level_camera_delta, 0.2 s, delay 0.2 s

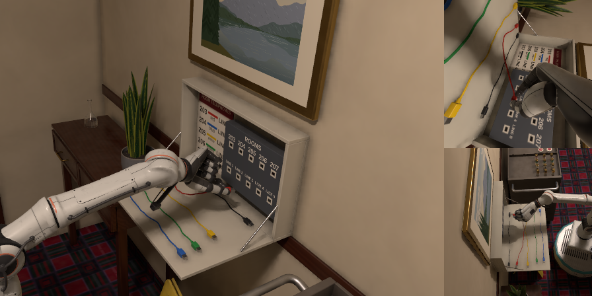R 56 706 1157, 83 52 20, -23 0 97, 0, tips 23 51 176, 23 80 178, 9 64 89, -15 61 79, -31 59 72. Base. Camera 821, 3 44 90, 100 -7 0

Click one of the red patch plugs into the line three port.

R510502518501467500499t504530488i507469486m500500500r500501500l501499501 B500500500
